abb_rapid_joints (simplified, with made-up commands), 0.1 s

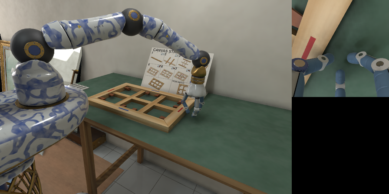R joints 24 70 -32 58 35 61 35, 533 -384 29, -1 0 -100, 1 -100 0, 28, tips 0 -21 146, 19 11 146, -20 11 146. Torso joints 590. Base. Camera -218 -581 404, 79 49 -38, 54 -84 3
MoveAbsJ [23.9,70.3,-32.4,57.9,34.7,60.7,34.7], v10, fine, tool0;
g_MoveTo 28.0;
Set_thumb [0.0,-21.0,146.0];
Set_index [19.4,11.1,146.4];
Set_middle [-19.6,11.3,146.5];
Set_torso [589.5];
Set_base [0.0,0.0,0.0];

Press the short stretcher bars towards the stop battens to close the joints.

MoveAbsJ [22.4,69.1,-32.3,60.6,34.7,59.5,34.8], v150, fine, tool0;
Set_thumb [0.0,-21.8,146.7];
Set_index [19.5,11.1,146.4];
Set_middle [-19.3,11.9,146.4];
